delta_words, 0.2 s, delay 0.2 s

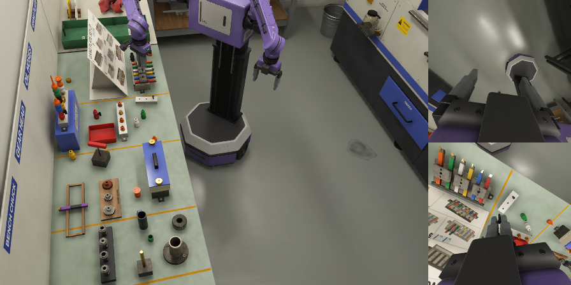R -280 1141 1435, 0 100 -1, 78 0 -63, 9. L 300 1106 1302, 0 100 0, -85 0 52, 94. Base. Camera 1351, 4 76 64, 100 -6 0

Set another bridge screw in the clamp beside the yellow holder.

R left 28 down 4 away 109 ccw 46 close 9 L right 0 tipaway 0 B500500500
